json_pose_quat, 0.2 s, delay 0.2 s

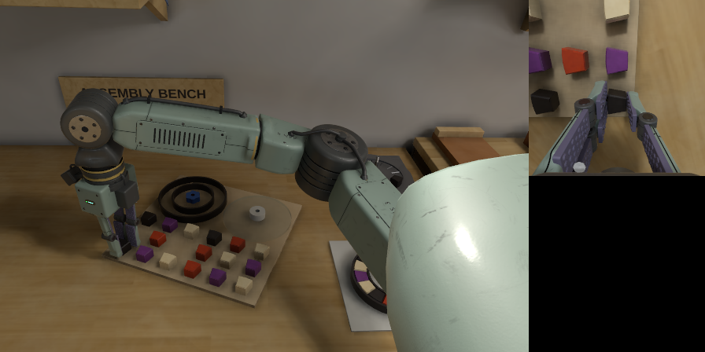R 573 481 33, 0 0 -100, -92 39 0, 22. Base. Camera 44 261 543, 82 -5 -57, -4 -100 3
{"arm": {"position": [0.573, 0.481, 0.033], "rotation": [0.002, 0.551, -0.835, 0.000], "gripper": 0.022}, "base": [0.000, 0.000, 0.000]}

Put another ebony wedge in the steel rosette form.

{"arm": {"position": [0.573, 0.481, 0.043], "rotation": [0.002, 0.549, -0.836, 0.000], "gripper": 0.017}}
